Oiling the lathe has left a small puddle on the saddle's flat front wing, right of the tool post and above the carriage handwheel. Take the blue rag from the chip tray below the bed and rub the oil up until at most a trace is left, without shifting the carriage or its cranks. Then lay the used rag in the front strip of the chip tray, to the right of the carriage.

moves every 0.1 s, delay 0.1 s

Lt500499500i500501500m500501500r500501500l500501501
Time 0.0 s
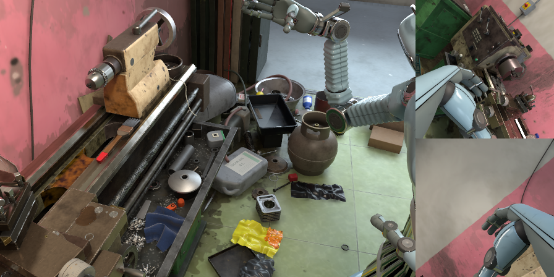C536 R547588515447505415422456546108t516523626i525655627m507655627r489656622l472656603e619676525 L554606333437506577574475562108t516477626i525345627m506345627r489344622l472344603e630667313

L498501501498502501500
L495503504495504503500t500496501i500503501m500502500r500503500
L491505506491507506500t500498500m500501500l500501501
L488506509488509508500t500495501i500504501m500502500r500503500l500502501
L486508511487510508500t500499500i500501500
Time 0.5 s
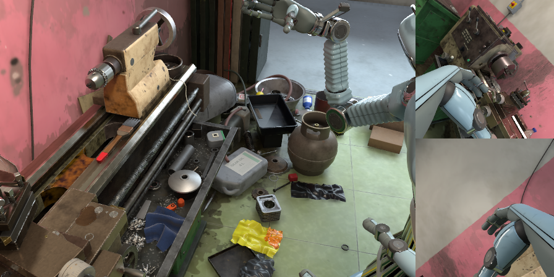C536 R547588515447506415422456546108t516523626i525655627m507655627r489656622l472656603e619676525 L552608335443511581580486558108t516474627i525348628m506347627r489347622l472346605e628671315

L486510513487510509500t500494501i500505501m500504501r500503500l500501501
L486510514487510509500t499500500i500500499m500501500
L485511515487510509500t500491501i500508501m500506501r500503500l500501501
L485512517487510509500t500498500i500498499m500500499l500503501
L485512518487510510500t500496501i499500500m500501500r500503500e482517519
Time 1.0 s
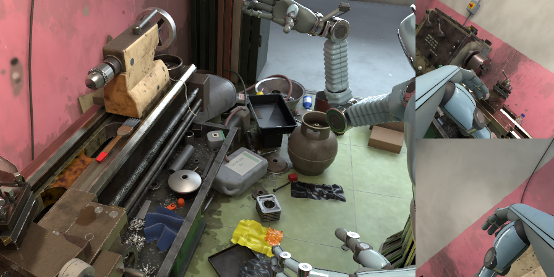C536 R547588515447506415422456546108t516523626i525655627m507655627r489656622l472656603e619676525 L544614344457523587590513541097t516467628i525354629m506352628r489351622l472348606e620681324

L485512519487510510500t500502501i500501499m500503500l500502499e482516520
L484514520487509509500t500501500i500499499m500501500r500503500l500502499e484513519
L484515522487509509500t500496501i500502500m500502500l500502500
L484515523487510510500t500499499i500504500m500504500r500503500l500502500
L484516524487510510500t500498498l500502500
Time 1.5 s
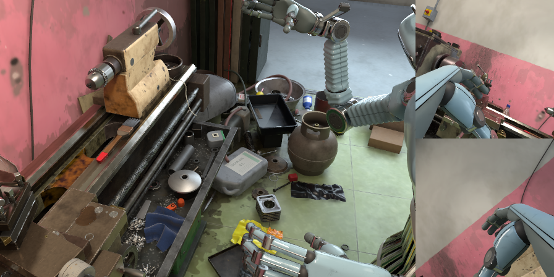C536 R547588515447506415422456546108t516523626i525655627m507655627r489656622l472656603e620676525 L536623355468538587591538518096t516466629i524353628m506353627r489355622l472352606e611689334

L484517525487509510500t500498499i501500500m500500499r500503500l500503500
L483518527487509510500t500494500i500503501m500501500
L483518528486509511500t500497500i500504500m500505500r500503500l500503500
L482520528487509511500t500499499e486507518
L482520529487508510500i500503499m500505500r500503500l500502500e486506518
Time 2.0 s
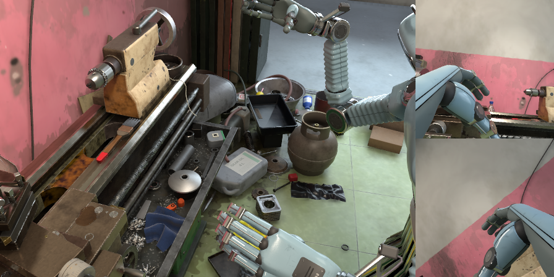C536 R547588515447506415422456546108t516523626i525655627m507655627r489656622l472656603e620676525 L526633369474553581582556489086t516462628i525360628m506359627r489359622l472357607e604694344

L482521531487508510500t500497500i500503499r500503500l500502500e488505517
L483521532486509511500i500502500r500504500l500503500e489503515
L482523532486509511500t500491501i500505501m500503500e489503515
L482524533487508511500t500498500i500503500m500501500r500503500l500503499e489502514
L482525534487508511500t500494501i500506500m500504500e489502514
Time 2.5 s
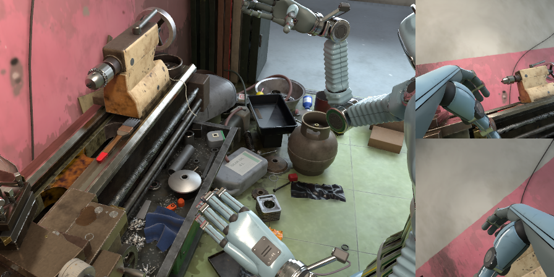C536 R547588515447506415423456546108t516523626i525655627m507655627r489656622l472656603e620676525 L516646386475567570565565462076t516457628i525365628m506364627r489364622l472361607e597696353

L482525535486508511500t500498500i500501500m500502500r500503500l500503500
L481526535486507511500t500494500i500503500m500503500
L481527535487507511500t500499500m500501500r500503500l500503500
L481528536487507511500t500496500i500505500m500503500l500502500
L481528536486507511500t500498500i500501500m500501500r500503500l500502500
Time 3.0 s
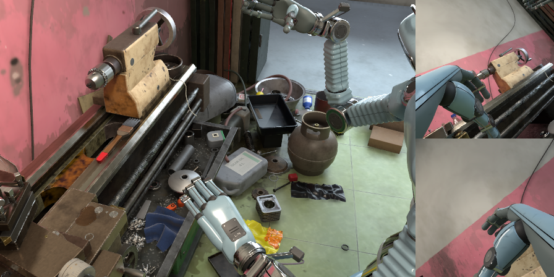C536 R547588515447506415423456546108t516523626i525655627m507655627r489656622l472656603e620676525 L506661406469577556544564437067t516452628i525370628m506367627r489368622l472366606e591697360

L481529537486507511500t500495500i500502500m500502500
L481530537486507511500t500499500e486497515
L482531536486506511500t500501500i500499500m500502500e486497516
L481532536486506512500e486496515
L481532535485506512500t500502500e485495514
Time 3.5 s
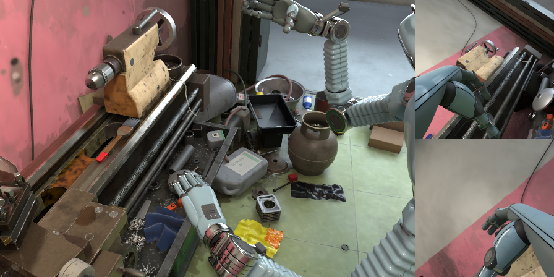C536 R547588515447506415422457546108t516523626i525655627m507655627r489656622l472656603e620676525 L495678426459582540521551417063t516450628i525371628m506370627r489370622l472367606e583695368

L481533535485505511500
L481533534485505511500
L481534533485505511500
L482534531485504510500
L483533528485503510500
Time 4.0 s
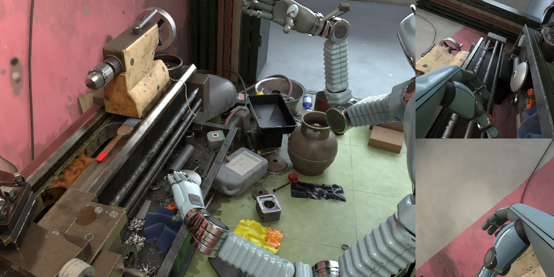C536 R547588515447506415423456546108t516523626i525655627m507655627r489656622l472656603e619676525 L484697444445581522503528404064t516451628i525371628m506370627r489370622l472367606e574691376

L486528522487503509500
L490522516491502506500
L494513509495501503500
L497504502498500502500
hold
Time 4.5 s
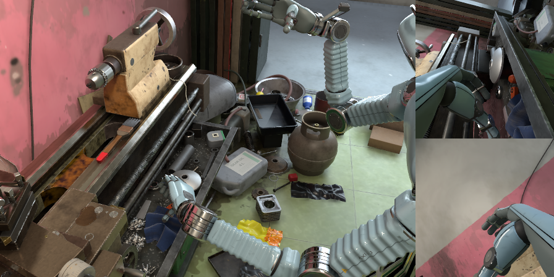C536 R547588515447506415422456546108t516523626i525655627m507655627r489656622l472656603e619676525 L478708453437577511496510401064t516451628i525371628m506370627r489370622l472367606e568687382

hold
hold
hold
L497509501
L493518502
